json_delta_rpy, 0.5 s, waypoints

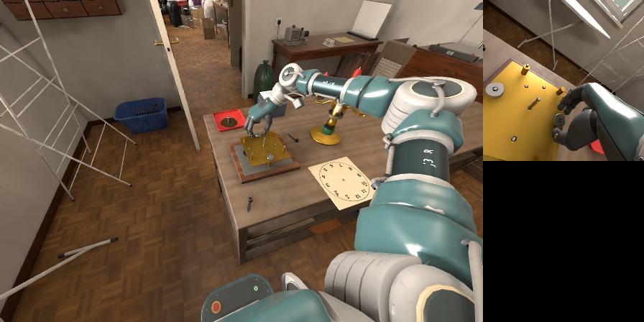R 571 -262 933, 0 0 -100, 16 99 0, 33, tips 15 23 124, 24 71 126, 6 71 126, -10 40 63, -22 40 56. Base. Head -20 50. Camera 126 -31 1357, 60 -22 -77, -34 -94 0

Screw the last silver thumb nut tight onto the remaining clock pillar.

{"arm": {"position": {"x": 0.9, "y": -0.3, "z": 3.7}, "rotation": {"roll": 0.1, "pitch": 0.0, "yaw": 45.0}, "thumb": {"thumb_x": 0.0, "thumb_y": 0.1, "thumb_z": 0.0}, "index": {"index_x": 0.2, "index_y": 0.1, "index_z": -0.7}, "middle": {"middle_x": -0.1, "middle_y": -0.5, "middle_z": 0.0}, "ring": {"ring_x": 0.0, "ring_y": 0.1, "ring_z": 3.4}, "little": {"little_x": 0.5, "little_y": -0.3, "little_z": 3.0}}}
